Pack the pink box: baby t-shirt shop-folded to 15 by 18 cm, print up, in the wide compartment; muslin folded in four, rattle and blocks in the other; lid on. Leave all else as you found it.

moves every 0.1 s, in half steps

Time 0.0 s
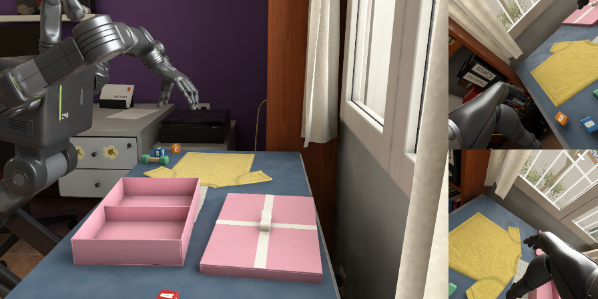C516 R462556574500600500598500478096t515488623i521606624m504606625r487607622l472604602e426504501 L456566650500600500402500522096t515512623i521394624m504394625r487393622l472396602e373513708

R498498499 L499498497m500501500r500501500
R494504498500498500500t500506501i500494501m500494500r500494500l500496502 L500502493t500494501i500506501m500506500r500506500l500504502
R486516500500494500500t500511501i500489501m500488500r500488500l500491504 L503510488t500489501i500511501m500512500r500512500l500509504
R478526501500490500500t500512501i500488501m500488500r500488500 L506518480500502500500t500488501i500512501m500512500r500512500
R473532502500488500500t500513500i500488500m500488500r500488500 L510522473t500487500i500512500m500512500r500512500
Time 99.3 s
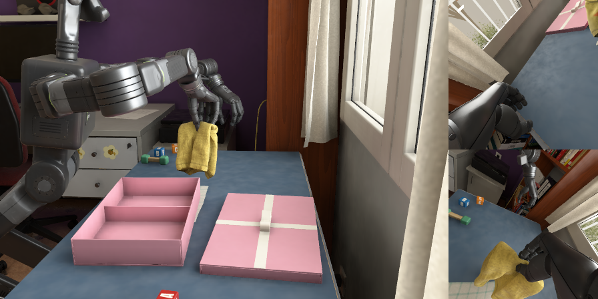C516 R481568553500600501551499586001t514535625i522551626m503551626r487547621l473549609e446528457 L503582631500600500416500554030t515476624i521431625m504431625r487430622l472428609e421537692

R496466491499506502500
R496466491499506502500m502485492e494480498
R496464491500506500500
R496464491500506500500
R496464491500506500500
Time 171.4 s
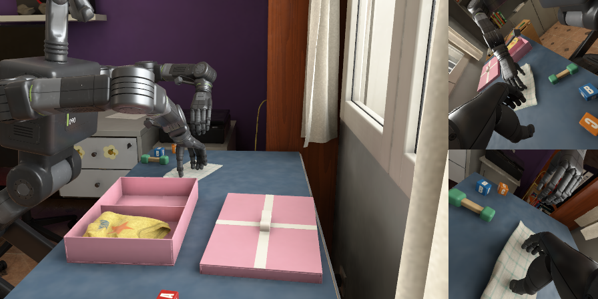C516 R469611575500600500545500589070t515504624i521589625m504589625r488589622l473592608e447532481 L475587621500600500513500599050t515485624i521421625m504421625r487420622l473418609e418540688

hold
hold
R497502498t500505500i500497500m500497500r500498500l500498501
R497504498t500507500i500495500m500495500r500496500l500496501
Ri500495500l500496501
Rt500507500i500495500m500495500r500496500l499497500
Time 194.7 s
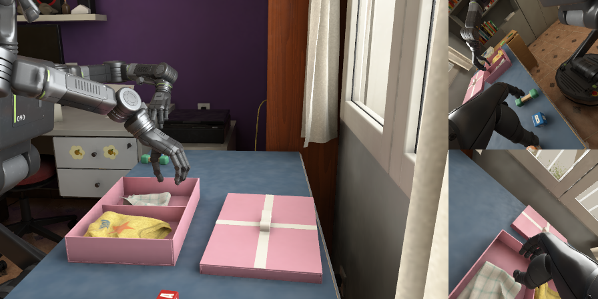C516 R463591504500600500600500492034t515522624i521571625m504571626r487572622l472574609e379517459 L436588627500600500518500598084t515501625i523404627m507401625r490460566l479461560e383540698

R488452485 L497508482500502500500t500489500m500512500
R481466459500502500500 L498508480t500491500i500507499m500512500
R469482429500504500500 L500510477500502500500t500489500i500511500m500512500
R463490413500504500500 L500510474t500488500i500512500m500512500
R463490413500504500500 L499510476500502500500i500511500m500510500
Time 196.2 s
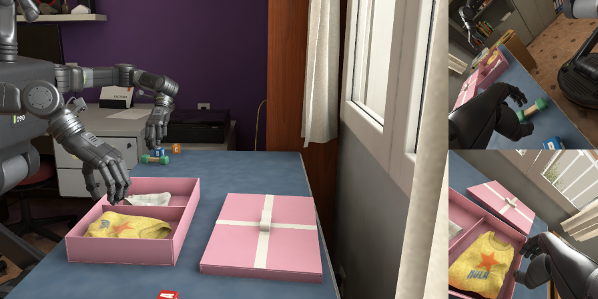C516 R437580445500600500598500482034t515522624i521571625m504571626r487572622l472574609e337525436 L437598609500600500523500597041t515481624i523425626m506425625r490460566l478461560e395543690

R464488418500504500500 L500510481
R463488416500506500500 L499510483
R463488416 L500508486500502500500
R465490424500504500500 L500504488
R476494452 L500502493
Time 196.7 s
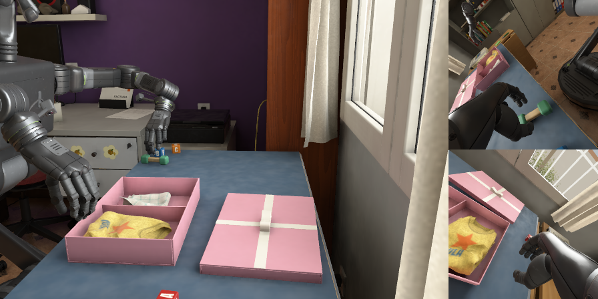C516 R428578423500600501598500478034t515523624i521571625m504571626r487572622l472574609e327530434 L437601604500600501524499597041t515481624i523425626m506425625r490460566l478461560e399545688

R492496483
hold
hold
hold
hold
R498496503
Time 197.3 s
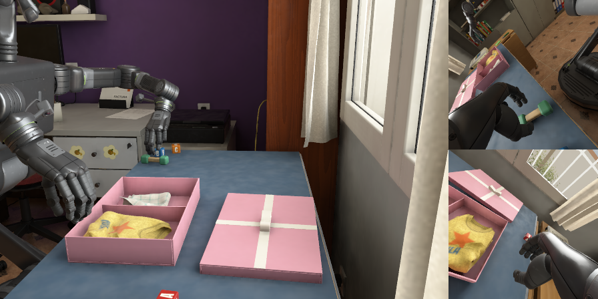C516 R428578423500600501598500478034t515523624i521571625m504571626r487572622l472574609e326530434 L437601604500600500524500597041t515481624i523425625m506425625r490460566l478461560e399545687

L498496503
hold
R499496502
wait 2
L499510502
L499520502
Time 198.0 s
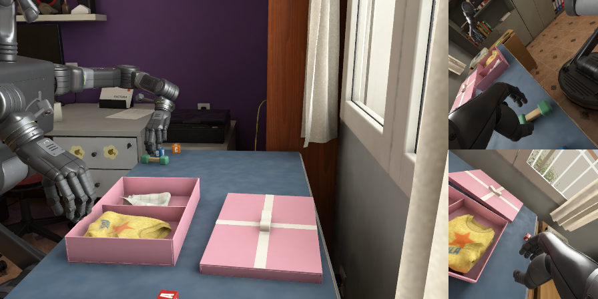C516 R428577423500600501598500478034t515523624i521571625m504571626r487572622l472574609e326530434 L437601605500600500524500597041t515481624i523425626m506425625r490460566l478461560e399545687

L499528502
L499530502
L499530502
L498524503
L496514502
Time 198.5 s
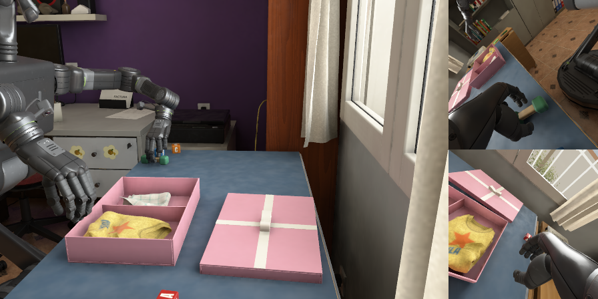C516 R428577423500600501598500478034t515523624i521571625m504571626r487572622l472574609e326530434 L437609605500600501524500597041t515481624i523425626m506425625r490460566l478461560e399547687

hold
hold
hold
Lt500494500i500505500m500505500
hold
Li500505500m500505500
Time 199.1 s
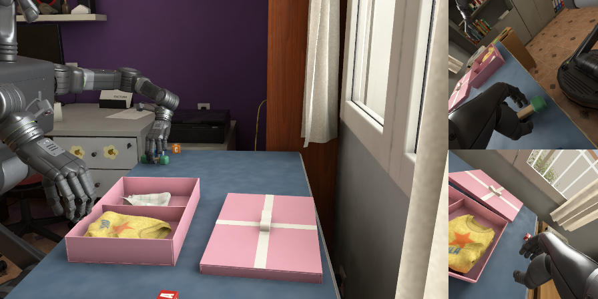C516 R428577423500600501598500478034t515523624i521571625m504571626r487572622l472574609e326530434 L437610605500600500524500597033t515477624i523429626m506429625r490460566l478461560e399548687

Lt500496500i500505500m500505500
Lt500496500i500505500m500505500
Lt500496500i500506500m500505500
Lt500496500i500506500m500505500
Lt500496500i500506500m500505500
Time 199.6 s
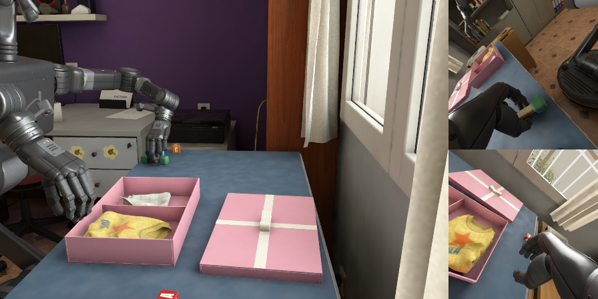C516 R428577423500600501598500478034t515523624i521571625m504571626r487572622l472574609e326530434 L437610605500600500524500597020t515472624i523437626m506436625r490460566l478461560e399548687

Lt500496500i500506500m500505500
Lt500496500i500506500m500505500
Lt499500500i500501500m500505500
Lt500496499i500503499m500501499
Lt501489497i499505498m500503498r500500499l501499499
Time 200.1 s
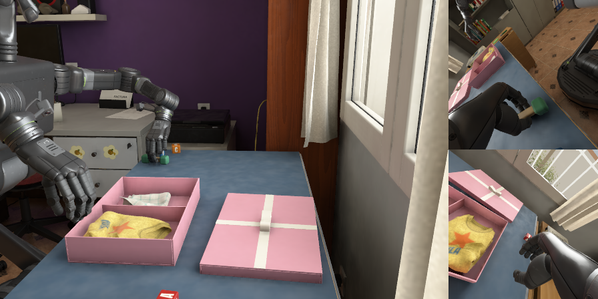C516 R428577423500600501598500478034t515523624i521571625m504571626r487572622l472574609e326530434 L437609605500600500524500597013t515470625i524442626m507442626r490460566l478461560e399548687

Lt502482495i499508497m499506497r500500497l501500497
L500498500t502481494i498509497m499508497l501500497
Li498510496m499509496r500500497l501500497
Lr500500497l501500497
L499498502
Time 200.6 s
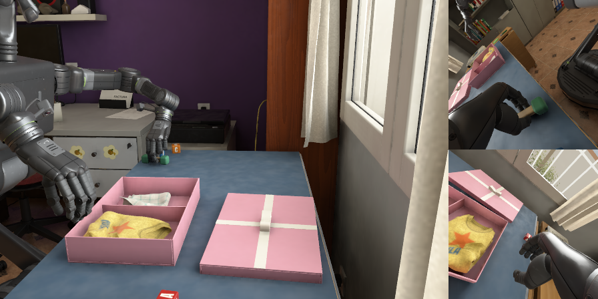C516 R428577423500600501598500478034t515523624i521571625m504571626r487572622l472574609e326530434 L437610605500600501524500597011t515468624i524443625m506442625r490460562l479461555e399548687

Lr500500497l500500498
hold
Lr500499497l500499498
hold
hold
Lr499499499l500499499
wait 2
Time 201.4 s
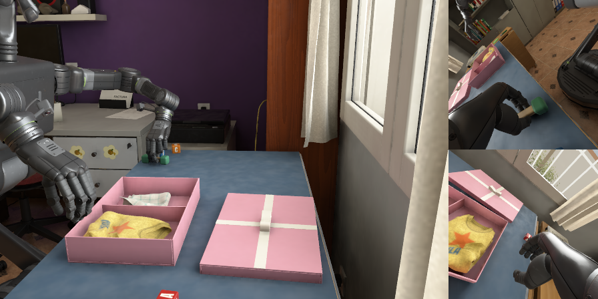C516 R428577423500600501598500478034t515523624i521571625m504571626r487572622l472574609e326530434 L437610605500600500524500597011t515468624i524443625m506442625r490459557l479459552e399548687

L499486502r500499499l500499499e503488499
L497472501
L498454499
L498446496500498500500
L499448487500490500500
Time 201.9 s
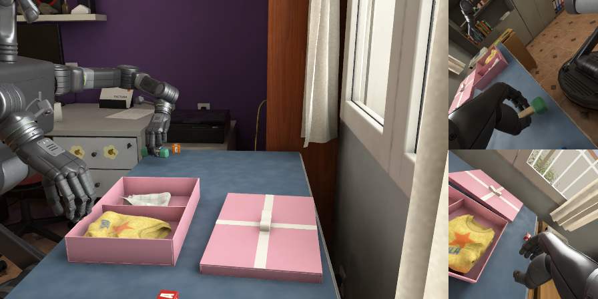C516 R428577423500600501598500478034t515523624i521571625m504571626r487572622l472574609e326531434 L437602604500600501523499597011t515468624i524443625m506442625r490458556l478458551e399544687

L498454477498480499500
L499462464500472500500
L502466452500470500500
L504472441500470500500
L504476437498470499500
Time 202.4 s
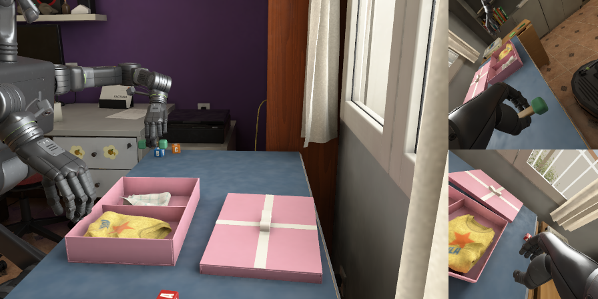C516 R428577423500600501598500478034t515523624i521571625m504571626r487572622l472574609e326531434 L437592594500600501500499600011t515468624i524443625m506442625r490458556l478458551e402541685

L503482438498470499500e532482468
L503486438500470500500
L501490442500470500500
L502494444498468499500
L502496447498468499500
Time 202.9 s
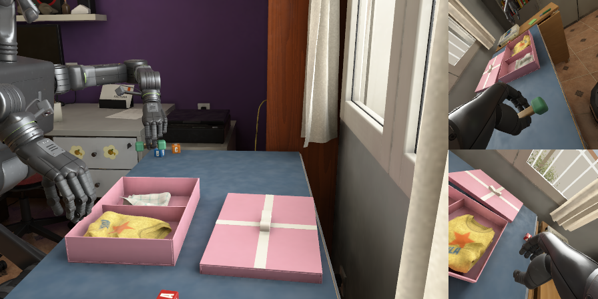C516 R428578423500600501598500478034t515523624i521571625m504571626r487572622l472574609e326530434 L439589577500600500473500596011t515468624i524443625m506442625r490458556l478458551e411538676

L501498449500470500500
L503496450500470500500
L503496450498470499500
L503496450498470499500e529490450
L500498451500468500500
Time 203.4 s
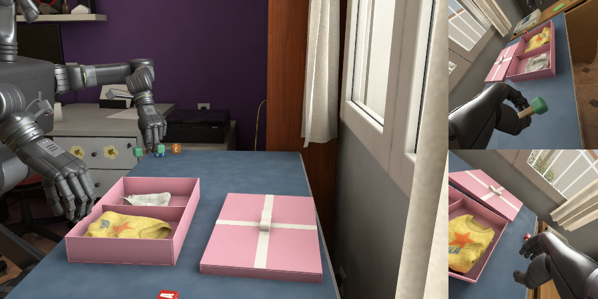C516 R428577423500600501598500478034t515523624i521571625m504571626r487572622l472574609e326530434 L440589563500600500448500585011t515468624i524443625m506442625r490458556l478458551e419536663

L500496451500468500500
L501498449500470500500
L502496447498470499500
L501496449498470499500
L501496449500470500500
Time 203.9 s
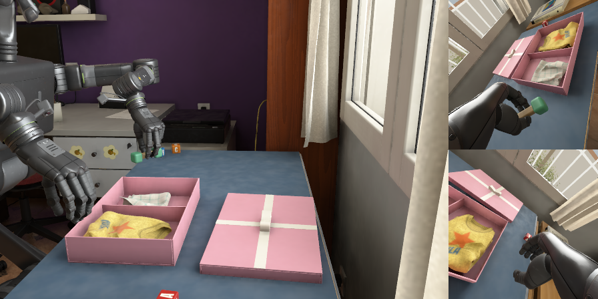C516 R428578423500600501598500478034t515523624i521571625m504571626r487572622l472574609e326530434 L440589549500600500426500568011t515468624i524443625m506442625r490458556l478458551e426536646

L502498447500470500500e517492421
L502498444500470500500
L502496444500470500500
L503496443498470499500
L503498443499470497500
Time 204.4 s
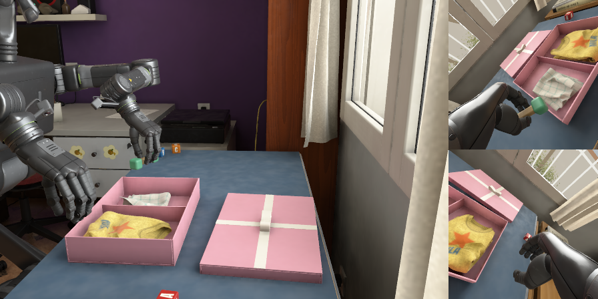C516 R428577423500600501598500478034t515523624i521571625m504571626r487572622l472574609e326530434 L441589534500600500411500545011t515468624i524443625m506442625r490458556l478458551e429535625

L502498440501470498500
L502498437500470500500
L502502433500472500500e482500404
L504506427498474499500e476516402
L503518424498476499500e471536404
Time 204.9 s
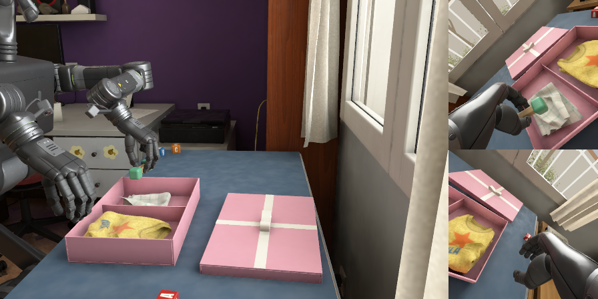C516 R428577423500600501598500478034t515523624i521571625m504571626r487572622l472574609e326530434 L443589516500600500402500520011t515468624i524443625m506442625r490458556l478458551e426536601

L502536433500478500500e468544409
L501544458501486498500e475534439
L501546487499494497500
L499546502498498499500e494538494
L500542504e494546498
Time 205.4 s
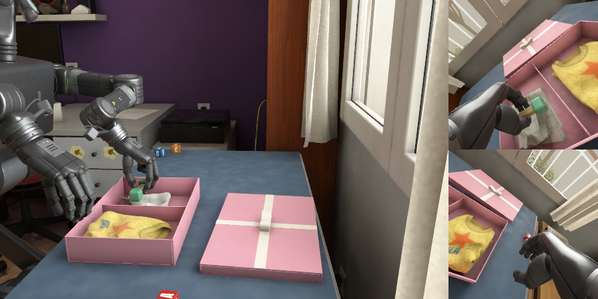C516 R428577423500600501598500478034t515523624i521571625m504571626r487572622l472574609e326530434 L443601506500600501400500509011t515468624i524443625m506442625r490458556l478458551e421546589

L498532503e494536498
L499520502
L499510502
hold
hold
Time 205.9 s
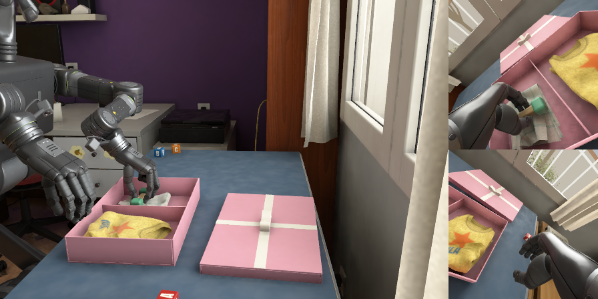C516 R428578423500600501598500478034t515523624i521571625m504571626r487572622l472574609e326530434 L443607506500600500400500509011t515468624i524443625m506442625r490458556l478458551e420551589

hold
hold
L499498502t501486496i499507498m500506498r500499500
L499500502t500495499i500502499m500502499
Lt500501500i500499500m500499500r500501500
Lt500501500r500501500
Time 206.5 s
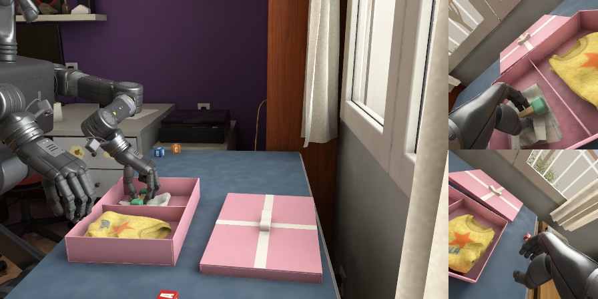C516 R428578423500600501598500478034t515523624i521571625m504571626r487572622l472574609e326530434 L443607506500600500400500509014t515470625i524441626m506440625r490458556l478458551e420552589

Lt500502500i500498500m500498500
L498496503t500502500i500498500m500498500
L498490503t500505500i500493500m500494500r500500501l500501501
L499480502i500492500m500493500r500502503
L499466502r500501506l501502505
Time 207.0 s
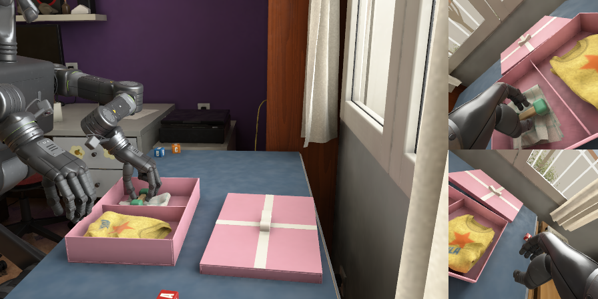C516 R428577423500600501598500478034t515523624i521571625m504571626r487572622l472574609e326530434 L443605506500600500400500509026t515475625i524434626m506434625r490460558l478459552e420551589

L498454503t500501500m500497500r500501504l501501504
L499444509r500500503l501502504
L499444513r500500502l500501504
L498462511t500499500r500500502l500500504
Lr500500502
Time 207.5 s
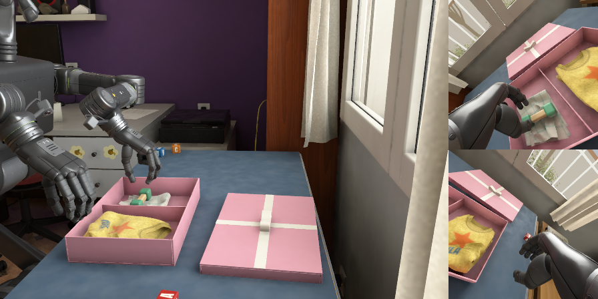C516 R428577423500600501598500478034t515523624i521571625m504571626r487572622l472574609e326530434 L443593508500600500400500509028t515475625i524432626m506432625r490460563l479461559e422545590

Lr500500502
Lr500500502
L498498503t500502500i500498500m500498500
L498492515498504499500t500507500i500493500m500493500
L496488528498508499500t500511500i500489500m500489500
L496480547498514499500e520486551
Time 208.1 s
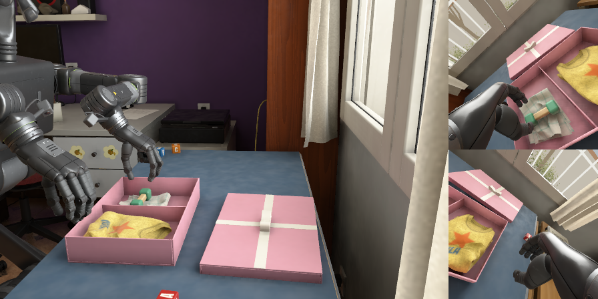C516 R428578423500600501598500478034t515523624i521571625m504571626r487572622l472574609e326530434 L443592512500600500401500513044t515483625i524423626m506423625r490460566l479461560e423545594

L493476564498518499500e525484573
L492480580498526499500e526490594
L493490590498532499500e522500611
L495496591497534498500e514502617
L493498590497534498500
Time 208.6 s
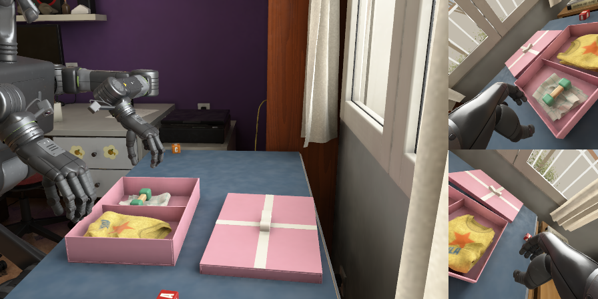C516 R428577423500600501598500478034t515523624i521571625m504571626r487572622l472574609e326530434 L441589533502600497407503538050t515486625i524421626m506420625r490460566l479461560e429543620

L493498590497536498500
L494498588498536499500
L495498587497536501500
L495498587496536500500e466498618
L495498587497536498500
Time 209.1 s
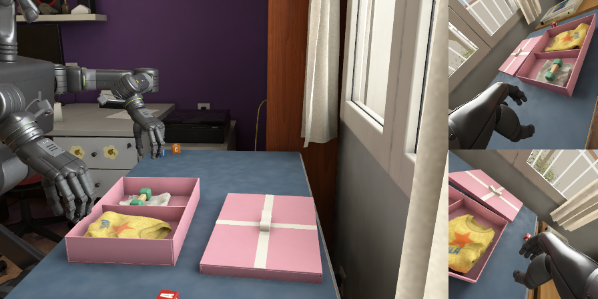C516 R428577423500600501598500478034t515523624i521571625m504571626r487572622l472574609e326530434 L440589555502600493425506566050t515486625i524421626m506420625r490460566l479461560e424545652

L495498587497536498500
L494498584497536498500
L497500583497536498500
L497500583498536499500
L497500583498536499500
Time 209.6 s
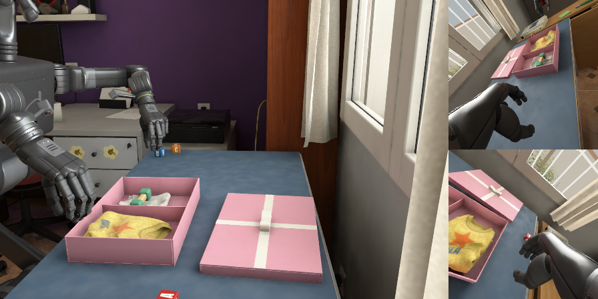C516 R428577423500600501598500478034t515523624i521571625m504571626r487572622l472574609e326530434 L439589577501600490450509586050t515486625i524421626m506420625r490460566l479461560e409544677

L496500585497536498500
L496500585497538498500
L497500583497538498500
L497498581497536498500
L497500581497536498500
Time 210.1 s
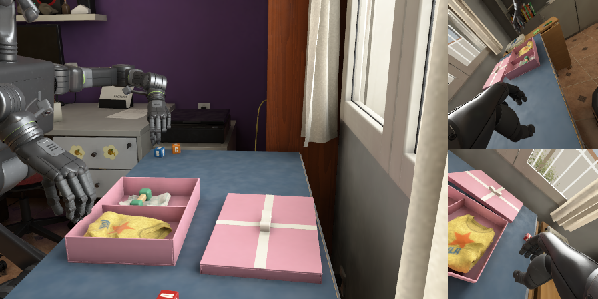C516 R428577423500600501598500478034t515523624i521571625m504571626r487572622l472574609e326530434 L439590598500599487480513597050t515486625i524421626m506420625r490460566l479461560e393544691

L496500582497538498500
L494504584497538498500
L496508582497538498500
L496518573497534498500e486496508
L496528566498530499500
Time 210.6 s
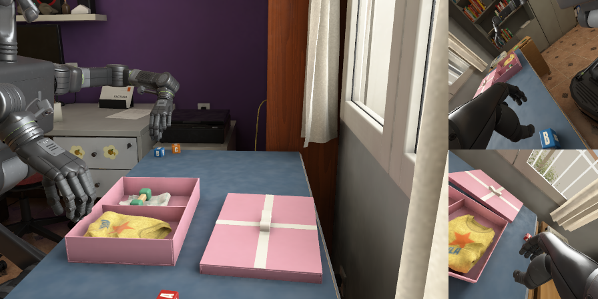C516 R428577423500600501598500478034t515523624i521571625m504571626r487572622l472574609e326530434 L438593619497599483512517598050t515486625i524421626m506420625r490460566l479461560e385544696

L498528553499524497500
L496524540498518499500
L498516529498512499500
L499510521500508500500
hold
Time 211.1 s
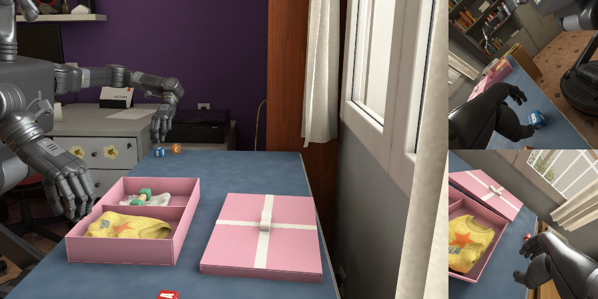C516 R428577423500600501598500478034t515523624i521571625m504571626r487572622l472574609e326530434 L438598627495598483524518595050t515486625i524421626m506420625r490460566l479461560e384545697

hold
L497500501
hold
L497500501
L500510500
L499522502
